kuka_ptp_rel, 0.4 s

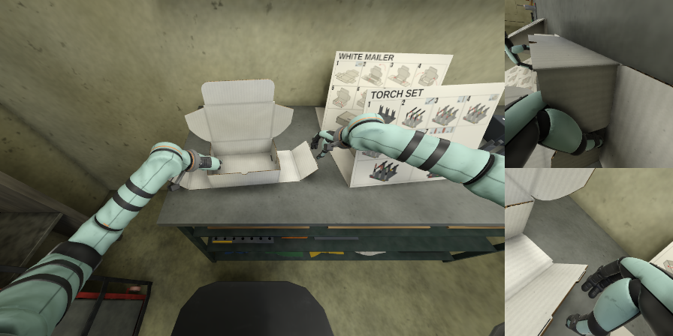R joints 63 68 -59 103 73 -60 68, 576 -233 51, 3 13 -99, 99 13 5, 34, tips 13 16 105, 18 63 105, 4 63 105. L joints 34 37 -24 111 67 -77 -34, 540 141 18, 64 13 -76, -9 99 9, 0, tips 11 -33 105, 17 -44 105, 3 -44 106. Torso joints 229. Base. Head 0 43. Camera 148 -1 487, 63 0 -78, 0 -100 0

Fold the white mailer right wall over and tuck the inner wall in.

R: PTP_REL {A1 -3.37, A2 -1.53, A3 0.46, A4 -0.49, A5 -4.88, A6 3.86, A7 2.14}
R: GRIP(34.2)
L: PTP_REL {A1 -0.03, A2 0.02, A3 0.01, A4 0.05, A5 -0.01, A6 0.00, A7 0.01}
